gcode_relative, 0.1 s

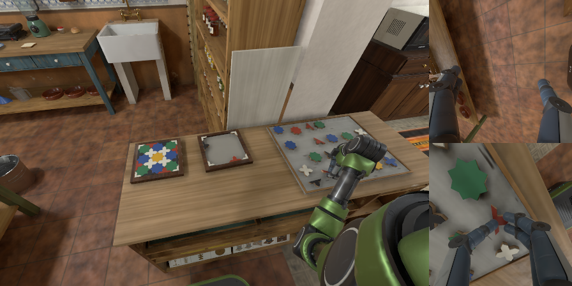R 433 -599 843, -1 1 -100, -84 54 2, 8, tips 0 -13 144, 12 13 146, -12 12 146. L 166 491 651, 13 42 -90, -27 -85 -44, 126, tips 0 75 145, 12 -74 147, -12 -74 146. Base. Head -12 47. Camera 110 -18 1499, 67 -14 -73, -21 -98 0

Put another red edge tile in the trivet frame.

T1 G91 G1 X2.0 Y4.7 Z5.9 A0.0 B0.0 C1.5 S0.0
T1 M100 (thumb) 0.0 0.9 0.1
